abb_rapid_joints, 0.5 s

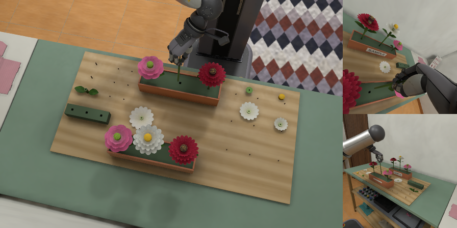R joints 130 46 60 132 -101 -94 124, 426 -147 1012, 0 0 -100, 71 -71 0, 0, tips 14 34 104, 20 45 105, 5 44 105, -8 37 47. Torso joints 766. Base. Camera 886 -65 1859, -31 -8 -95, -21 98 -1
MoveAbsJ [130.4,46.0,59.5,132.0,-100.9,-93.9,124.2], vmax, fine, tool0;
g_MoveTo 0.0;
Set_thumb [14.3,34.3,103.5];
Set_index [20.3,45.4,104.5];
Set_middle [5.2,44.4,105.2];
Set_ring [-8.2,36.5,46.8];
Set_torso [766.1];
Set_base [0.0,0.0,0.0];

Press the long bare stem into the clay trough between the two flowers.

MoveAbsJ [130.3,46.2,59.3,132.1,-101.2,-93.7,124.2], vmax, fine, tool0;
Set_thumb [13.3,40.3,101.5];
Set_index [19.6,42.9,103.6];
Set_middle [5.0,40.6,103.2];
Set_ring [-8.2,36.5,46.7];
Set_base [0.0,0.1,0.0];
